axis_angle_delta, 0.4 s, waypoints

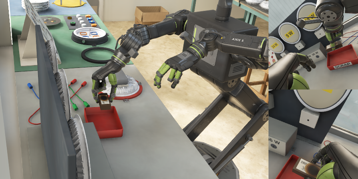R 665 94 914, 12 30 -95, 94 -33 1, 18, tips 16 23 125, 16 69 125, 7 45 63, -10 43 56, -22 41 51. L 470 195 978, 31 -3 -95, -95 -4 -31, 66, tips 15 -6 124, 24 -87 126, 6 -88 125, -10 -40 66, -21 -40 59. Base. Camera 1220 1029 1556, -52 -71 -48, -83 55 8

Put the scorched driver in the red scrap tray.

right position: 0.0 0.2 -0.1; rotation: 0.57 0.80 -0.20 0.5; gripper: 0.4; thumb: 0.0 0.9 -0.2; index: 0.1 -0.7 -0.2; middle: 0.0 0.0 0.0; ring: 0.0 0.0 0.0; little: 0.0 0.1 0.0
left position: 0.1 0.3 -0.1; rotation: 0.43 -0.74 0.52 0.9; gripper: 6.6; thumb: 0.0 0.0 0.0; index: 0.0 0.0 0.0; middle: 0.0 0.0 0.0; ring: 0.0 0.0 0.0; little: -0.1 0.0 0.0
base: 0.0 0.0 0.0
